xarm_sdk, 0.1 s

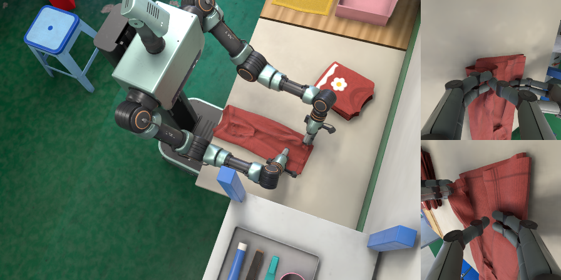R 546 -40 28, -1 62 -78, -5 -78 -62, 4, tips 0 -11 146, 12 10 146, -12 10 146. L 604 44 50, -4 -47 -88, -6 -88 48, 0, tips 0 5 142, 12 -6 144, -12 -8 145. Base. Camera 709 -450 1695, -27 19 -94, 88 46 -16
right.set_servo_cartesian([545.6, -39.6, 27.9, -141.7, 2.0, -1.9])
right.set_gripper_position(24)
right.move_thumb(0.0, -10.8, 145.7)
right.move_index(11.5, 10.1, 146.3)
right.move_middle(-11.5, 9.6, 146.5)
left.set_servo_cartesian([603.7, 44.2, 50.1, 151.6, 0.3, -3.9])
left.set_gripper_position(0)
left.move_thumb(0.0, 4.6, 141.8)
left.move_index(11.5, -6.2, 143.9)
left.move_middle(-11.5, -8.5, 145.2)
base.move(0.0, 0.0, 0.0)

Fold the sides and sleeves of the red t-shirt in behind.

right.set_servo_cartesian([545.5, -39.2, 27.9, -141.7, 2.0, -1.9])
right.set_gripper_position(27)
right.move_thumb(0.0, -11.2, 145.8)
right.move_index(11.5, 10.8, 146.7)
right.move_middle(-11.5, 10.3, 146.8)
left.set_servo_cartesian([606.4, 31.4, 46.4, 151.9, 0.2, -3.9])
left.move_thumb(0.0, -11.4, 132.8)
left.move_index(11.5, 6.8, 137.6)
left.move_middle(-11.5, 7.5, 138.2)
base.move(0.0, -0.2, 0.0)
